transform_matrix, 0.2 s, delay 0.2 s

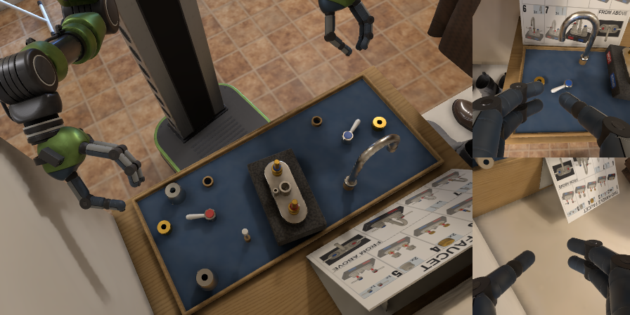R 505 -377 346, 86 32 -41, -9 87 48, 37, tips 0 -28 145, 12 27 147, -12 26 146. L 491 203 210, 74 -21 -64, -27 -96 0, 17, tips 0 18 145, 12 -17 147, -12 -16 147. Base. Camera 833 -324 914, -40 19 -90, 63 76 -12
right matrix: -0.509 -0.091 0.856 0.505 0.375 0.872 0.316 -0.377 -0.775 0.482 -0.410 0.346; gripper: 0.037; thumb: 0.000 -0.028 0.145; index: 0.012 0.027 0.147; middle: -0.012 0.026 0.146
left matrix: 0.616 -0.268 0.741 0.491 -0.171 -0.963 -0.206 0.203 0.769 0.000 -0.639 0.210; gripper: 0.017; thumb: 0.000 0.018 0.145; index: 0.012 -0.017 0.147; middle: -0.012 -0.016 0.147
base: 0.000 0.000 0.000

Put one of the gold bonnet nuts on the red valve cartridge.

right matrix: -0.709 -0.356 0.609 0.502 -0.293 0.934 0.206 -0.382 -0.642 -0.032 -0.766 0.304; index: 0.012 0.027 0.146; middle: -0.012 0.027 0.146
left matrix: 0.615 -0.268 0.741 0.491 -0.171 -0.963 -0.206 0.204 0.769 0.000 -0.639 0.210; thumb: 0.000 0.017 0.145; index: 0.012 -0.016 0.147
